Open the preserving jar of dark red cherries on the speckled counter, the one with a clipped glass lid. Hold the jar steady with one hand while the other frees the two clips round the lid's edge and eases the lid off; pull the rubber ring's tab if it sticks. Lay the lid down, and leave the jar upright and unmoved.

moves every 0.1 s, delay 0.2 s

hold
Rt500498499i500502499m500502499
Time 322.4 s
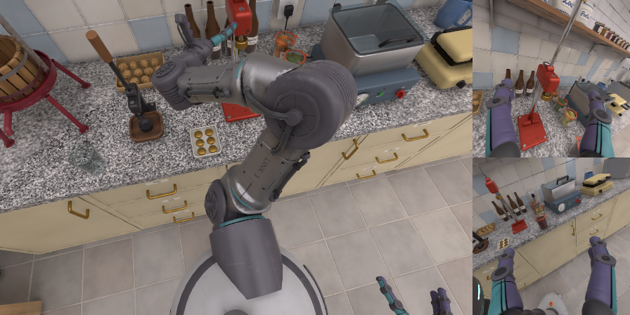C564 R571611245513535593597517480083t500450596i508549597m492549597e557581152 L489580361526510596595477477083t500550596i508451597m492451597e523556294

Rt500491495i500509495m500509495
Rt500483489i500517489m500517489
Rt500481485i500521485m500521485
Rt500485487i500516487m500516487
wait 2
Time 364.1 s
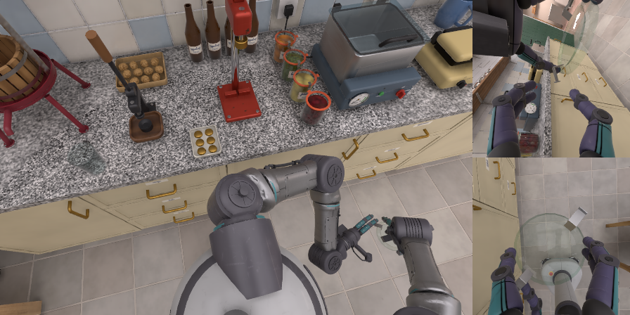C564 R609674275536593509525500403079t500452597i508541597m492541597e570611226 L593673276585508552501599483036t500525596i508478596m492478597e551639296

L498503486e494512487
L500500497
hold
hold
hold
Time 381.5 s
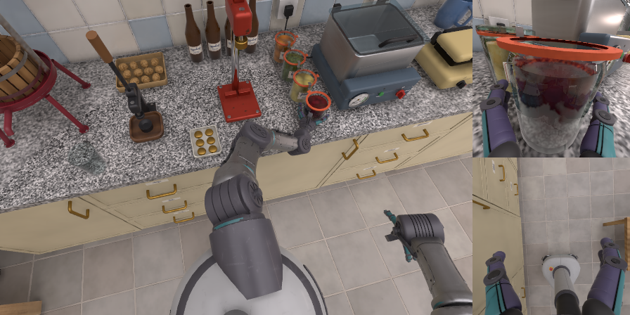C564 R604660274536593509525500403083t500441591i508558592m492558591e571598222 L572679385545509589589501455083t500553594i508447595m492447595e512641331

Lt500494502i500504502m500505502
hold
Lm500504501
Lt500498500i500503501m500505500
Lt500499500i500506500m500505500
Li500506500m500505500
Li500505500m500505500
Li500505500m500501500
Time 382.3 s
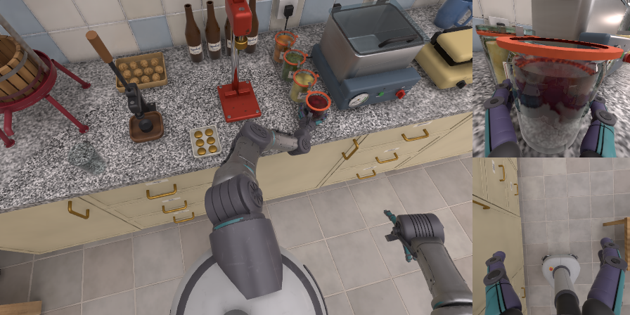C564 R604660274536593509525500403083t500441591i508558592m492558591e571598222 L572679385545509589589500455080t500548596i508456596m492456596e512641331

Lt500497501i500502501m500502501
Lt500482503i500512502m500513502
Lt500466501i500524501m500526501
Lt500457497i500533499m500534498
Lm500534498
Lt500458495i500534497m500535497
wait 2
L499498499
L499497498
L499495497
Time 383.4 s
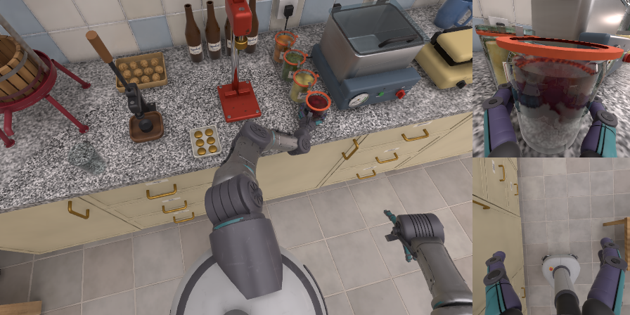C564 R604660274536593509525500403083t500441591i508558592m492558591e571598222 L572679385545509589589500455076t500545596i508458597m492458597e512641331

L497493495
L494493490500501500500
L492495484
L491496481500501500500
L490496480500502499500
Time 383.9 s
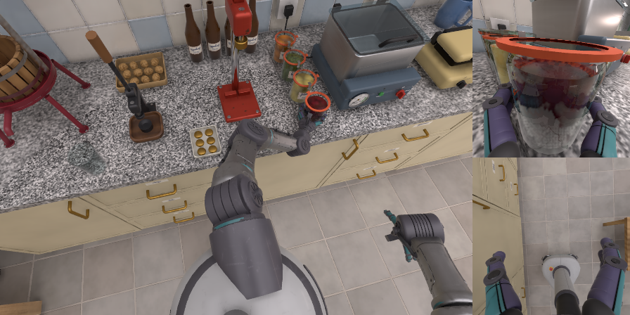C564 R604660273536593509525500403083t500441591i508558592m492558591e571598221 L570677382546509589589501454076t500545596i508458597m492458597e507639333

L489497480500502499500
L490498480501502500500
L491499481
L491500483500502500500
L494501488e493503499
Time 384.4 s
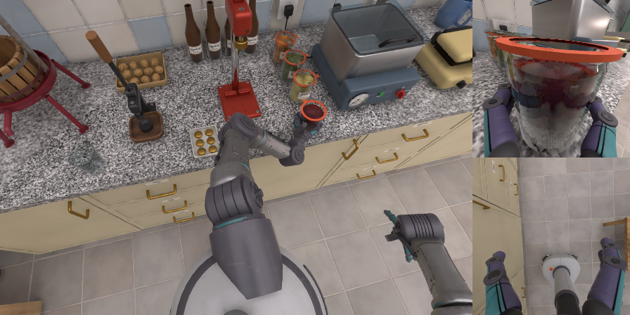C564 R604660273536593509525500403083t500441591i508558592m492558591e571598221 L565676371548509587587500451076t500545596i508458597m492458597e502636335

L497502494e497505498
L499503498
L500503499
L500502500
hold
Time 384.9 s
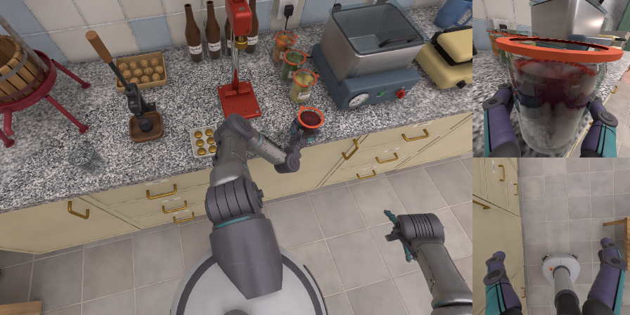C564 R604660273536593509525500403083t500441591i508558592m492558591e571598221 L563678367550509586587500450076t500545596i508458597m492458597e500637334

hold
hold
L500501500t500478502i500517501m500518501
Lt500499500i500500501m500500501
Lt500501500i500499500m500499500
hold
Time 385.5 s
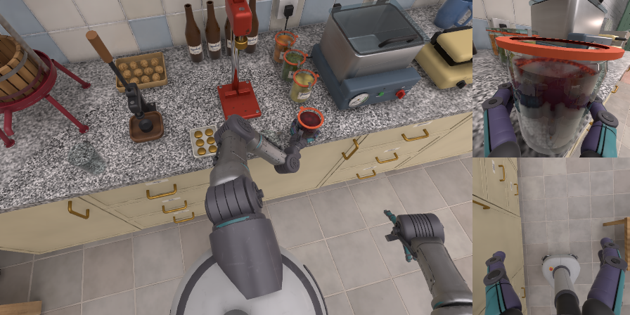C564 R604660274536593509525500403083t500441591i508558592m492558591e571598222 L563679368550509586587500450079t500547595i508457597m492457597e501638335

Li500500501m500500501
Lt500500501m500499500
Lt500504500i500496500m500496500
Lt500507499i500493499m500493499
Lt500507497i500490497m500490497
Lt500505497i500493497m500493497
hold
Lt500501499
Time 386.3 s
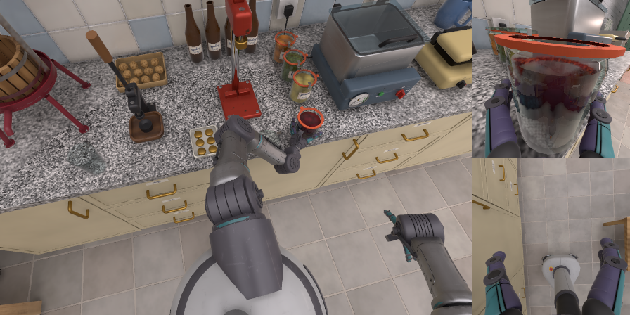C564 R604660274536593509525500403083t500441591i508558592m492558591e571598222 L563679367550509586587500450083t500555594i508447595m492447595e501638334

Li500499499
Lt500499500
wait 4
L500499500
L500498500
L497497494
L491496485499500501500
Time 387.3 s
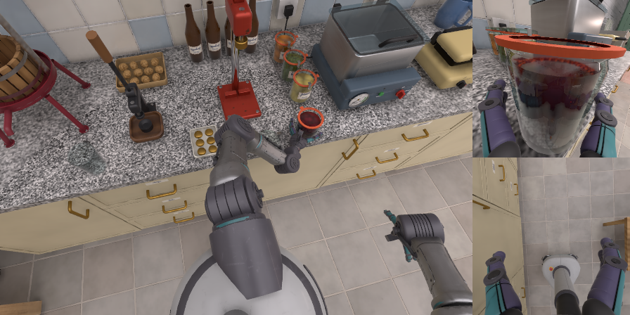C564 R604660274536593509525500403083t500441591i508558592m492558591e571598222 L563679368550509586587500450083t500556592i508445593m492445594e501637334

L487495479498500501500
L487494477498500501500
L487493477497500502500
L488490478495500503500
L488485479492500504500
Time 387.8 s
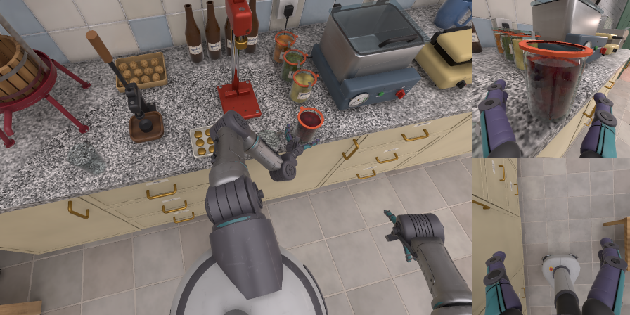C564 R604660274536593509525500403083t500441591i508558592m492558591e571598222 L557676357549513586587500450083t500556592i508445593m492445594e497634336

L489479480489500506500
L489475480487500507500
L489474480486500508500
L492479485489500506500
L496490493495500503500
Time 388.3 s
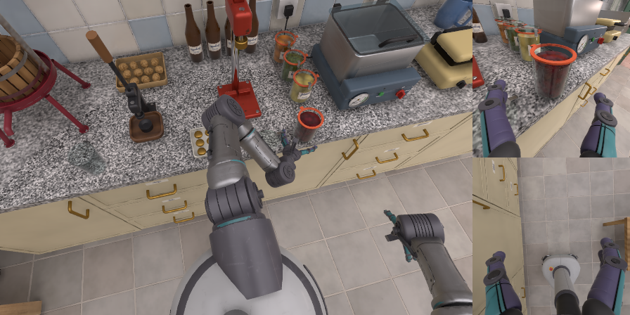C564 R604660274536593509525500403083t500441591i508558592m492558591e571598222 L551666347547536581587500450083t500556592i508445593m492445594e493621340

hold
L500500500
hold
hold
hold
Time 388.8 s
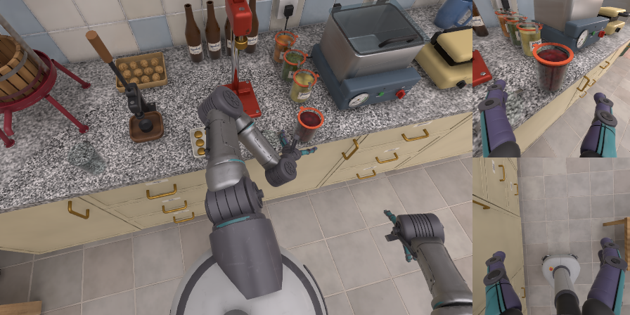C564 R604660274536593509525500403083t500441591i508558592m492558591e571598222 L550663345546540579587500450083t500556592i508445593m492445594e493618340

hold
hold
hold
hold
hold
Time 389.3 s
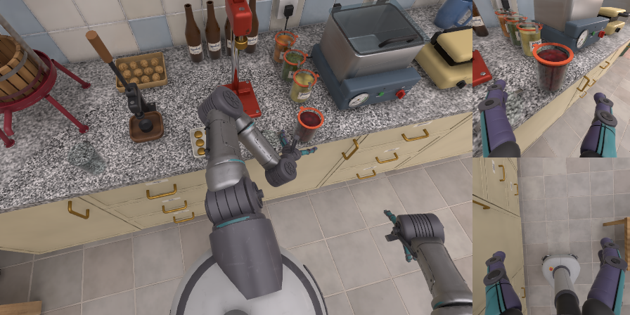C564 R604660274536593509525500403083t500441591i508558592m492558591e571598222 L550663345546540579587500450083t500556592i508445593m492445594e493618340

done
